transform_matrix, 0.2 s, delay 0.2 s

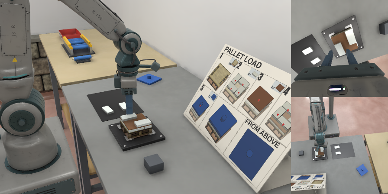R 380 -3 94, 0 0 -100, -34 -94 0, 44. Base. Camera 88 -769 552, 37 81 -46, 91 -42 0
matrix: 0.941 -0.338 -0.003 0.380 -0.338 -0.941 -0.002 -0.003 -0.002 0.003 -1.000 0.094; gripper: 0.044
base: 0.000 0.000 0.000

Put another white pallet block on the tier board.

matrix: 0.796 -0.606 -0.003 0.369 -0.606 -0.796 0.005 0.050 -0.005 -0.002 -1.000 0.095
